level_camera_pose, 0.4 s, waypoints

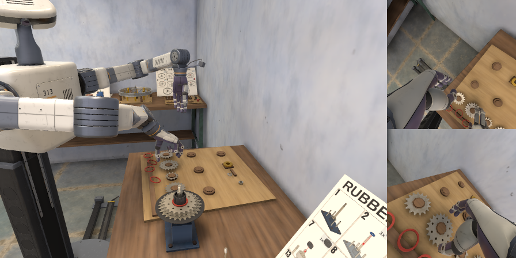R -106 463 867, 1 100 -2, 88 0 47, 74, tips 15 2 125, 24 92 126, 6 91 125, -10 40 66, -21 39 59. L -48 287 1049, -2 74 -68, -3 -68 -74, 31, tips 24 -57 117, 21 -103 125, 4 -103 125, -12 -104 122, -28 -102 103. Base. Camera 526, 0 36 93, 100 0 0
R473616467501600498588500547074t500500500i500500500m500500500r500500500l500500500 L488572512498574432497432426031t500500500i500500500m500500500r500500500l500500500 B500500500

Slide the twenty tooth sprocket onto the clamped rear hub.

R473618468501600498588500548074t500501499i500500499l501500500
